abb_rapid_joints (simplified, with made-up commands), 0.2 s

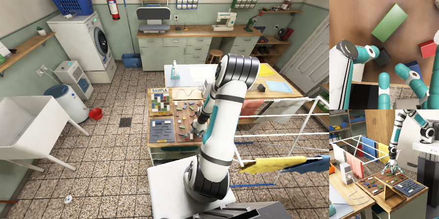R joints 29 37 127 0 16 121, 402 -190 42, 0 0 -100, -87 -50 0, 34, tips 0 -25 147, 108 -35 134, 14 20 146, -15 20 147, -108 -35 134. Torso joints 805. Base. Camera 16 167 885, 61 -15 -78, -24 -97 0
MoveAbsJ [29.1,36.6,127.4,0.1,16.0,120.9], v10, fine, tool0;
g_MoveTo 34.1;
Set_thumb [0.0,-25.2,146.7];
Set_index [107.8,-35.1,133.7];
Set_middle [14.5,20.2,146.4];
Set_ring [-14.9,20.2,146.7];
Set_little [-108.1,-34.9,133.5];
Set_torso [804.5];
Set_base [0.0,0.0,0.0];

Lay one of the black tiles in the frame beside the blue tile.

MoveAbsJ [29.0,37.6,127.2,0.0,15.2,122.4], v20, fine, tool0;
g_MoveTo 29.1;
Set_thumb [0.0,-21.7,146.7];
Set_index [112.8,-37.1,128.7];
Set_middle [12.5,17.7,146.4];
Set_ring [-12.9,17.2,146.7];
Set_little [-113.1,-36.9,129.5];
Set_base [-0.2,0.0,0.0];
